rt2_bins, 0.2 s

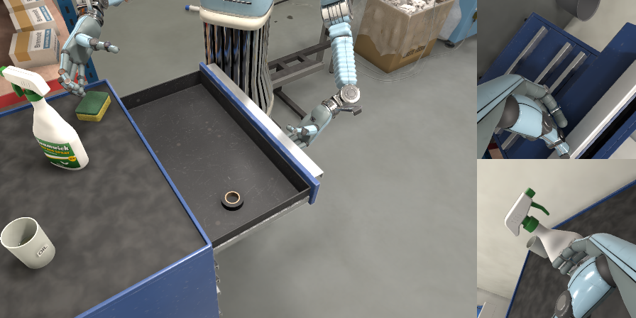R 518 -191 289, 30 95 -13, 88 -32 -34, 108, tips 16 23 126, 25 155 127, 7 155 127, -11 156 122, -28 156 103. L 338 274 47, 56 -64 53, -50 25 83, 27, tips 16 -68 126, 25 -111 127, 6 -112 127, -11 -113 122, -27 -115 106. Camera 1106 375 807, -62 -20 -76, -32 95 1

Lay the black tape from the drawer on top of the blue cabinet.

0 128 128 128 128 128 128 0 128 128 128 128 128 128 128 128 128 128 128 128 128 128 128 109 144 131 142 130 126 187 128 130 128 128 127 128 128 128 128 128 128 128 128 128 128
